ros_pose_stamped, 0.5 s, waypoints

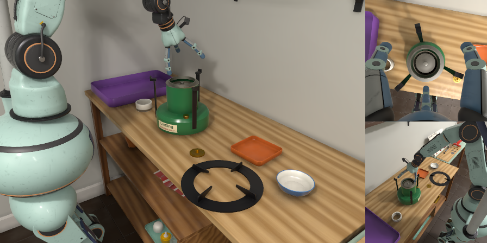R 530 78 290, 47 8 -88, -30 -93 -24, 142, tips 0 -82 146, 72 41 147, -71 41 147. Base. Camera -111 -911 593, 48 75 -44, 84 -55 -1
pose: {position: {x: 0.5301, y: 0.0783, z: 0.2901}, orientation: {x: -0.954, y: 0.175, z: -0.230, w: 0.082}}
gripper: {position: 0.1421}
thumb: {thumb_x: 0.0000, thumb_y: -0.0821, thumb_z: 0.1464}
index: {index_x: 0.0716, index_y: 0.0414, index_z: 0.1466}
middle: {middle_x: -0.0711, middle_y: 0.0409, middle_z: 0.1466}
base: {forward: 0.0000, left: 0.0000, turn_left: 0.000}

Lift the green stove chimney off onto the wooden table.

pose: {position: {x: 0.5262, y: 0.0776, z: 0.2195}, orientation: {x: -0.985, y: 0.172, z: -0.009, w: 0.004}}
thumb: {thumb_x: 0.0000, thumb_y: -0.0816, thumb_z: 0.1472}
index: {index_x: 0.0715, index_y: 0.0414, index_z: 0.1466}
middle: {middle_x: -0.0706, middle_y: 0.0411, middle_z: 0.1466}
